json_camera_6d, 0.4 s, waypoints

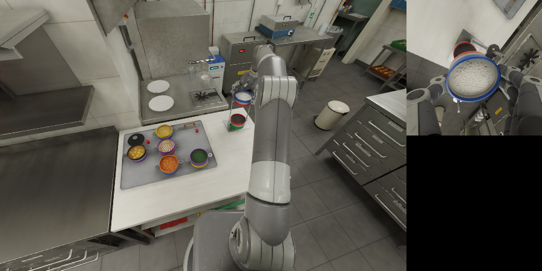R 256 -247 966, -8 46 89, -72 -64 26, 104, tips 0 -66 176, 30 55 178, 0 61 178, -30 103 174. Base. Camera 1688, 0 -64 -77
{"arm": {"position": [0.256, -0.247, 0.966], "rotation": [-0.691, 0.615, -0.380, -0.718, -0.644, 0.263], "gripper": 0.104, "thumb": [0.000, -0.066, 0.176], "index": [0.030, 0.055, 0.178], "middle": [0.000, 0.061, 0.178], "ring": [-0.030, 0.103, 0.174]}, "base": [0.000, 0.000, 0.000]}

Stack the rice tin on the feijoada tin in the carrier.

{"arm": {"position": [0.257, -0.189, 1.038], "rotation": [-0.691, 0.614, -0.381, -0.718, -0.645, 0.263], "gripper": 0.089, "thumb": [0.000, -0.030, 0.173], "index": [0.030, 0.027, 0.175], "middle": [0.000, 0.034, 0.176], "ring": [-0.030, 0.108, 0.169]}, "base": [0.000, 0.000, 0.000]}
